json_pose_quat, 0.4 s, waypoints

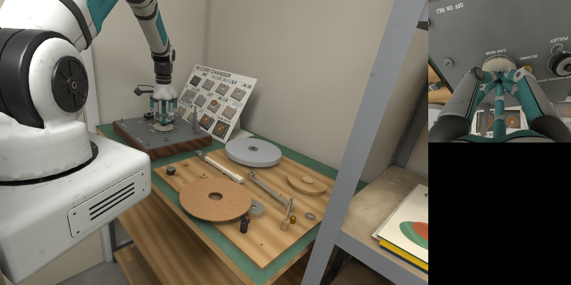R 647 281 90, 0 0 -100, 100 7 0, 12, tips 0 -14 146, 13 -4 146, 8 11 145, -8 11 145, -13 -4 145. Base. Camera -91 -349 436, 81 43 -41, 50 -86 8
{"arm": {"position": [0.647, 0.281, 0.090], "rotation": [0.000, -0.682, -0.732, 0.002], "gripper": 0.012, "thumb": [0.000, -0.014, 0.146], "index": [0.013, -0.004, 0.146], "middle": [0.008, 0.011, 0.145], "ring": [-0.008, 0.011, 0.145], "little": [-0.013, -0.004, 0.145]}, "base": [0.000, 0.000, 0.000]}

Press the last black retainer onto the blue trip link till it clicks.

{"arm": {"position": [0.647, 0.281, 0.088], "gripper": 0.000, "thumb": [0.000, -0.013, 0.145], "index": [0.010, -0.003, 0.144], "middle": [0.006, 0.008, 0.144], "ring": [-0.007, 0.008, 0.144], "little": [-0.008, -0.003, 0.143]}}
